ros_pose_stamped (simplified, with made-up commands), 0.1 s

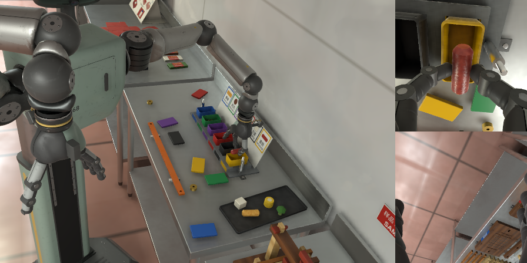R 455 -310 549, 0 0 -100, 0 100 0, 126, tips 0 -75 145, 23 74 147, 0 74 147, -23 74 147. L 354 575 95, 0 0 -100, 87 -50 0, 16, tips 0 18 145, 23 -92 137, 0 -16 147, -23 -91 138. Base. Camera 961 -611 1101, -47 67 -58, 77 63 11
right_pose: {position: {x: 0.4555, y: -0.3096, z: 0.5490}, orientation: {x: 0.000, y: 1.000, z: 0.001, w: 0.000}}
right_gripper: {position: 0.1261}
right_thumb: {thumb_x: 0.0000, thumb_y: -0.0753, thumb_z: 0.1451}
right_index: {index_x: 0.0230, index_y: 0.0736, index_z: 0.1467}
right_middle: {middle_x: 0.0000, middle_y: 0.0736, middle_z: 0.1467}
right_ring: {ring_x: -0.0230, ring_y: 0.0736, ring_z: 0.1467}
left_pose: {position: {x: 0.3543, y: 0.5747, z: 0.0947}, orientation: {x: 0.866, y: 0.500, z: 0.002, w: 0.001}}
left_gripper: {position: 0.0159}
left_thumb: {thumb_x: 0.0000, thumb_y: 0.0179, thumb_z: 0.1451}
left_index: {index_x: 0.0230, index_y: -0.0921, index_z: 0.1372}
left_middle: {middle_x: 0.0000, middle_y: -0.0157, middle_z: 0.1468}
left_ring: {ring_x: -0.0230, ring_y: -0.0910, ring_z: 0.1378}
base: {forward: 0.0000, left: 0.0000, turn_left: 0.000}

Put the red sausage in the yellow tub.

right_pose: {position: {x: 0.4562, y: -0.3099, z: 0.5488}, orientation: {x: 0.000, y: 1.000, z: 0.001, w: 0.000}}
left_pose: {position: {x: 0.3538, y: 0.5746, z: 0.0907}, orientation: {x: 0.866, y: 0.500, z: 0.001, w: 0.002}}
left_gripper: {position: 0.0009}
left_thumb: {thumb_x: 0.0000, thumb_y: 0.0134, thumb_z: 0.1434}
left_index: {index_x: 0.0230, index_y: -0.0900, index_z: 0.1380}
left_middle: {middle_x: 0.0000, middle_y: -0.0104, middle_z: 0.1445}
base: {forward: 0.0000, left: -0.0001, turn_left: 0.000}
